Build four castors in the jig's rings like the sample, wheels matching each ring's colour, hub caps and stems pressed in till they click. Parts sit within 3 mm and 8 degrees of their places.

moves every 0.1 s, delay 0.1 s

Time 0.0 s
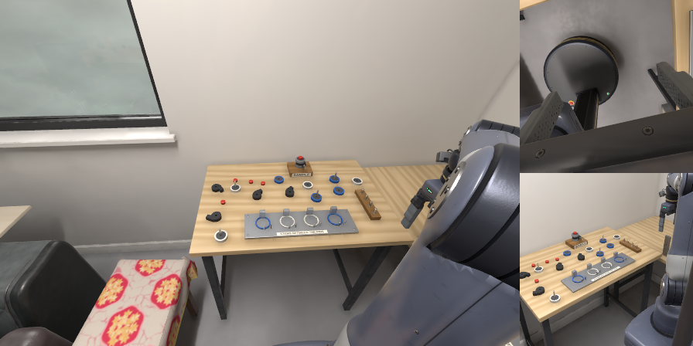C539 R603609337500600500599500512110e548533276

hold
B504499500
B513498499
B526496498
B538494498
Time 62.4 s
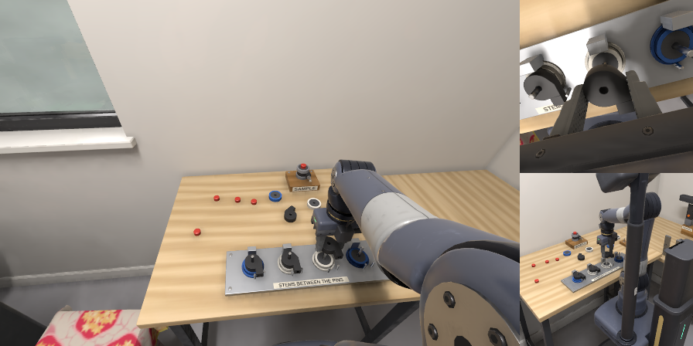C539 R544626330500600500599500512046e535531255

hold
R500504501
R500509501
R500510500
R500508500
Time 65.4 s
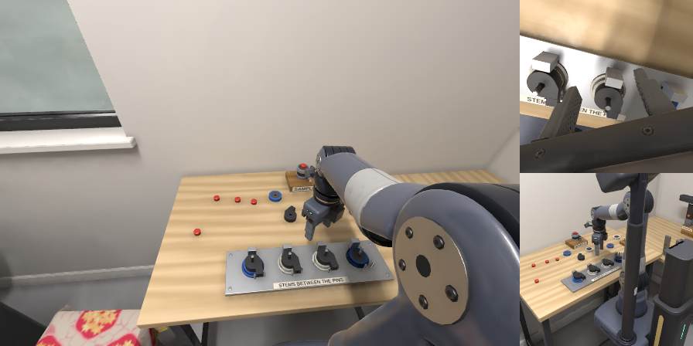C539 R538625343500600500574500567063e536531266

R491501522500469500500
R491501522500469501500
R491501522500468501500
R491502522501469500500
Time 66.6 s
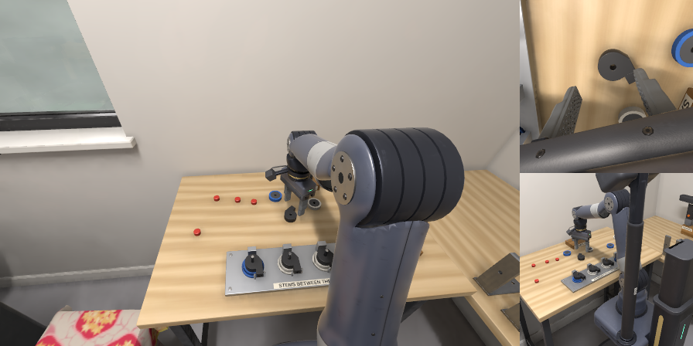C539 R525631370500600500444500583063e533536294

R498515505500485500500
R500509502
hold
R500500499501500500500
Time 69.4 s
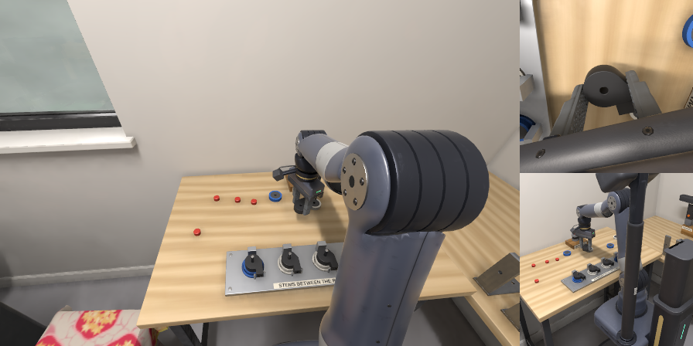C539 R532628366500600500457500590046e534535290

R521496480500532500500
R521498480500532500500
R521498480500531500500
R521498480499532500500
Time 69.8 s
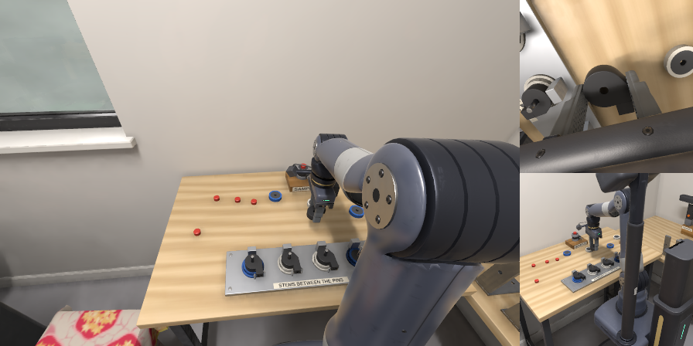C539 R541626358499600501505499600046e537533282

R521498480499532500500
R521499481499532499500
R521498481500532499500
R521498481500532500500
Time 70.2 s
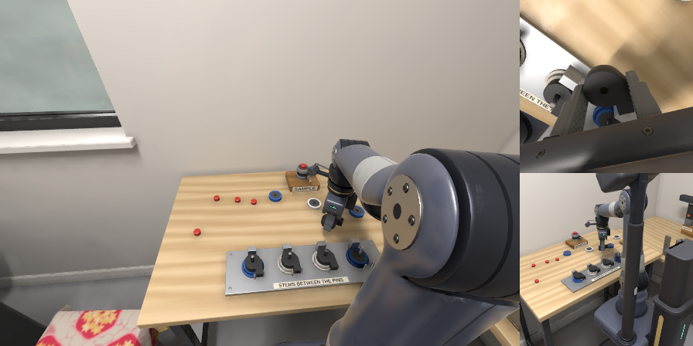C539 R550626350500600500551500586046e538532275

R521498480500532500500
R521499480500531500500
R521499480500532500500
R521499480499532500500
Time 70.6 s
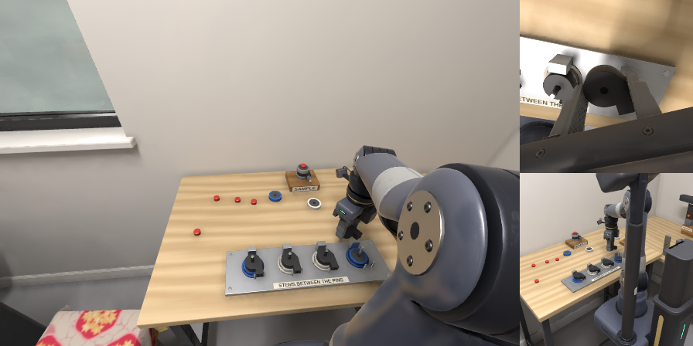C539 R559625341499600501585500552046e538531269

R520499481499530499500
R517501484500523499500
R513502487500514500500
R508502493500506500500
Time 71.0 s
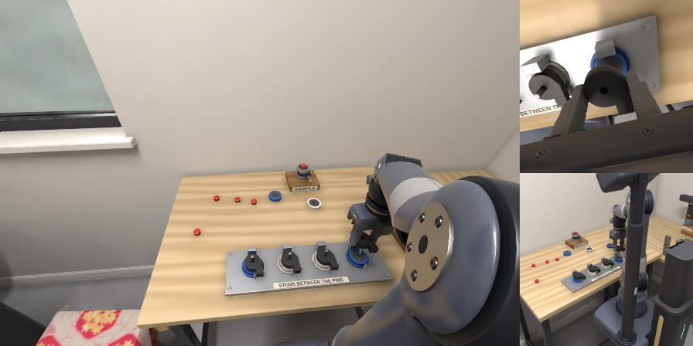C539 R567625334500600500599500515046e537531265

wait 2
R500500500500500500500
hold
R500504500
R499509500500499500500
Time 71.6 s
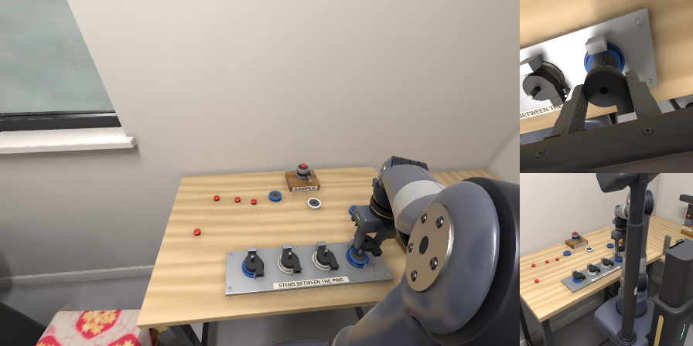C539 R569626333500600500599500512046e537531264

R499510500
R500507500
R500504500
hold
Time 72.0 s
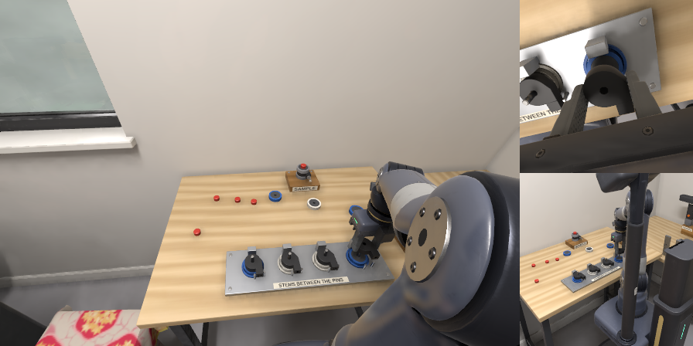C539 R569629333500600500599500513046e537531266

hold
hold
R500507500
R500514499
R500517499
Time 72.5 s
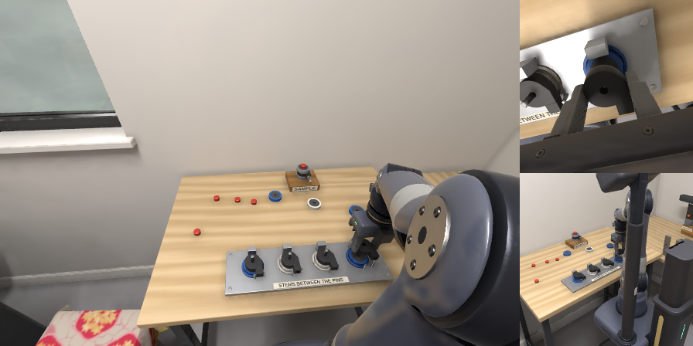C539 R569631333500600500599500513046e538531267

R500515500
R500513500
R500509499499500500514
R500505499
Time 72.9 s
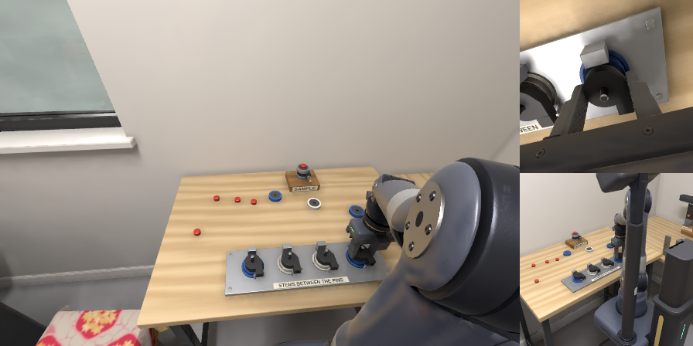C539 R569638333500600500599500513046e539531270

hold
hold
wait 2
R500491500
R501482501500500500506
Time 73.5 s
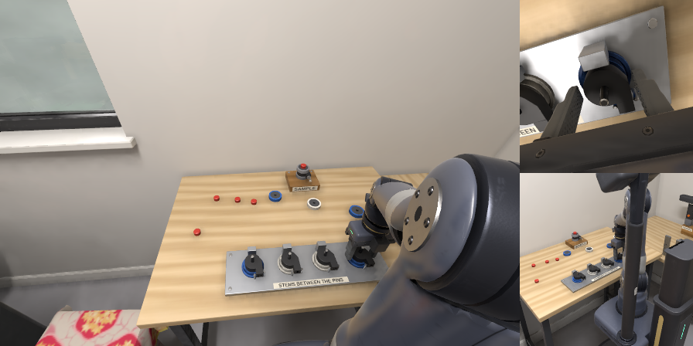C539 R569639333500600500599500513060e540531271

R502475504
R503472509
R507475521
R511483532
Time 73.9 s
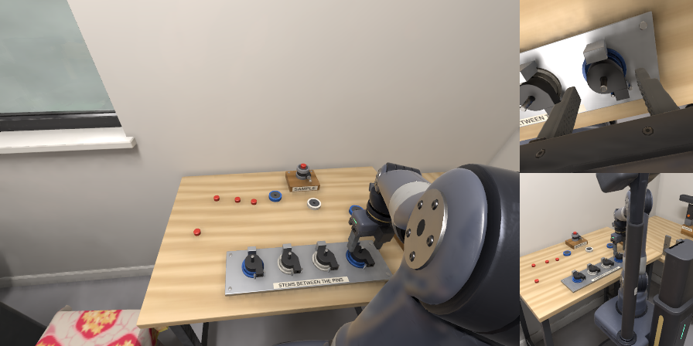C539 R569629335500600500599500513066e538531268

R515493541
R516500545500501500500
R516503547
R516504547
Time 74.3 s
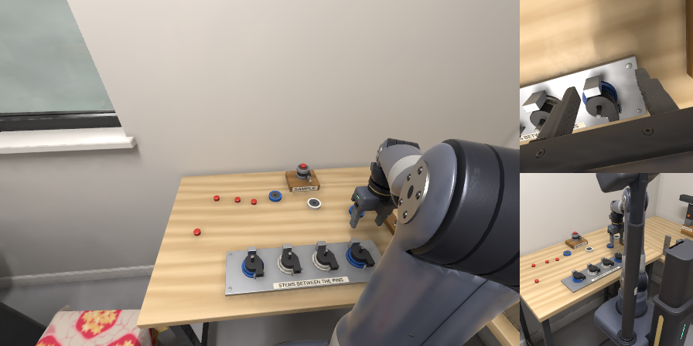C539 R574625351500600499599500512066e544533281

R516507545501500500500
R515510542501501500500
R513517535
R509522526
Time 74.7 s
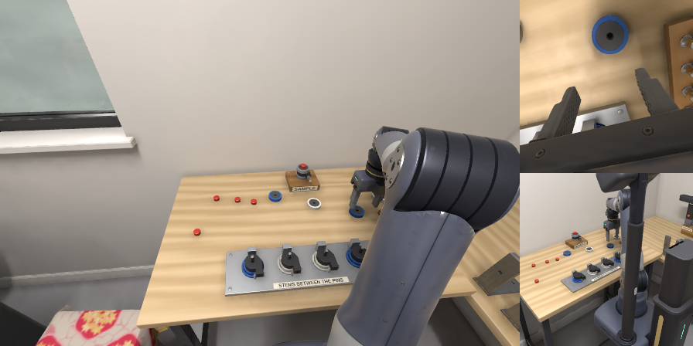C539 R581628371500600499599500511066e551540299

R505521515
R502517506
R500509500
R500503499
